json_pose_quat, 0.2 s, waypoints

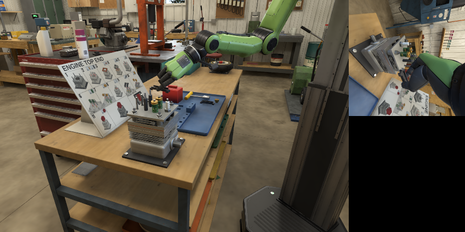R 613 -292 1013, 41 -61 -68, 82 57 -2, 5, tips 15 34 124, 16 63 125, 7 45 63, -10 43 55. Base. Camera 969 365 1240, -48 -77 -42, -85 53 -1
{"arm": {"position": [0.613, -0.292, 1.013], "rotation": [0.348, 0.419, 0.816, -0.192], "gripper": 0.005, "thumb": [0.015, 0.034, 0.124], "index": [0.016, 0.063, 0.125], "middle": [0.007, 0.045, 0.063], "ring": [-0.010, 0.043, 0.055]}, "base": [0.000, 0.000, 0.000]}

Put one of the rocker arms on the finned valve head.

{"arm": {"position": [0.665, -0.242, 1.066], "rotation": [0.351, 0.407, 0.823, -0.185], "gripper": 0.000, "thumb": [0.016, 0.045, 0.120], "index": [0.018, 0.051, 0.122], "middle": [0.007, 0.045, 0.064], "ring": [-0.010, 0.042, 0.056]}, "base": [0.000, 0.000, 0.001]}
